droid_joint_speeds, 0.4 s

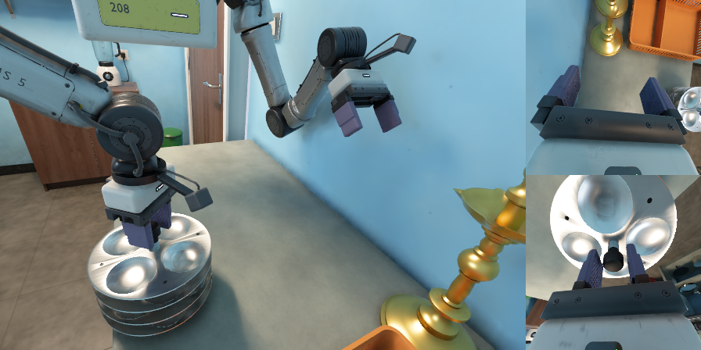R joints 85 21 -123 101 76 -57 -145, 447 -79 163, 0 0 -100, 77 -64 0, 39. L joints 9 20 3 129 18 -92 10, 490 317 326, 72 0 -70, 0 -100 0, 94. Torso joints 511. Camera 793 -79 448, -76 44 -48, 45 89 9

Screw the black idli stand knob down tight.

[0.00, 0.00, 0.00, 0.00, 0.00, 0.00, 0.00, 1.00, 0.00, 0.00, 0.00, 0.00, 0.00, 0.00, 0.00, 0.00, 0.000]
